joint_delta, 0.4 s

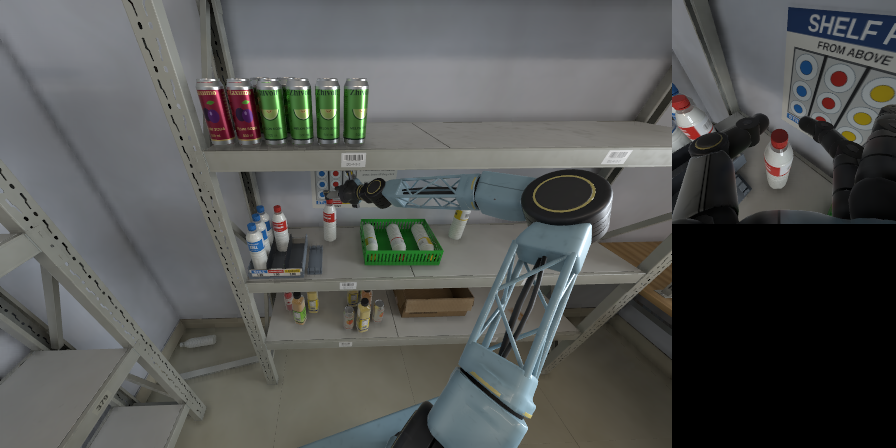R joints 64 50 74 104 -2 -4 40, 917 -53 1206, 87 39 -31, 41 -91 1, 40, tips 0 -32 175, 30 123 159, 0 31 178, -30 122 160. Torso joints 481. Base. Head -15 34. Camera 25 179 1651, 80 -22 -56, -27 -96 0

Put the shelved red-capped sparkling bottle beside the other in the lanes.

R493577507520461434469500t500500500i500503498m500500500r500504496 B500500500
